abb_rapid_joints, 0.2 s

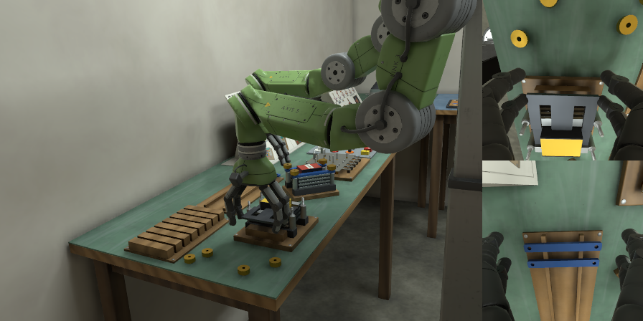R joints 13 3 44 43 145 108 -48, 528 -302 64, 0 0 -100, -100 0 0, 126, tips 18 -79 144, 18 78 144, -18 78 144, -18 -78 144. L joints -12 -42 45 94 41 -119 -127, 311 147 70, -1 0 -100, 100 0 -1, 90, tips 18 53 147, 18 -53 147, -18 -53 147, -18 54 147. Torso joints 828. Base. Camera -119 898 464, 50 -82 -28, -86 -50 -7
T_ROB_R: MoveAbsJ [13.1,2.5,44.0,42.6,145.3,108.1,-47.9], vmax, fine, tool0;
T_ROB_R: g_MoveTo 126.1;
T_ROB_R: Set_thumb [18.4,-78.8,144.4];
T_ROB_R: Set_index [18.4,78.4,144.3];
T_ROB_R: Set_middle [-18.4,78.4,144.2];
T_ROB_R: Set_ring [-18.4,-78.0,144.1];
T_ROB_L: MoveAbsJ [-12.3,-42.5,44.7,94.2,40.7,-119.3,-127.1], vmax, fine, tool0;
T_ROB_L: g_MoveTo 90.2;
T_ROB_L: Set_thumb [18.4,53.3,146.7];
T_ROB_L: Set_index [18.4,-52.8,146.6];
T_ROB_L: Set_middle [-18.4,-53.0,146.8];
T_ROB_L: Set_ring [-18.4,54.3,146.5];
Set_torso [827.9];
Set_base [0.0,0.0,0.0];

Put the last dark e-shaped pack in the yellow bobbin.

T_ROB_R: Set_thumb [18.4,-78.4,144.2];
T_ROB_R: Set_index [18.4,78.5,144.0];
T_ROB_R: Set_middle [-18.4,78.5,143.9];
T_ROB_R: Set_ring [-18.4,-78.4,144.0];
T_ROB_L: MoveAbsJ [-16.6,-42.1,45.4,93.2,40.7,-119.3,-122.9], vmax, fine, tool0;
T_ROB_L: Set_thumb [18.4,53.5,146.6];
T_ROB_L: Set_index [18.4,-53.2,146.6];
T_ROB_L: Set_middle [-18.4,-40.8,147.6];
T_ROB_L: Set_ring [-18.4,41.3,147.3];
Set_base [0.2,0.0,0.0];
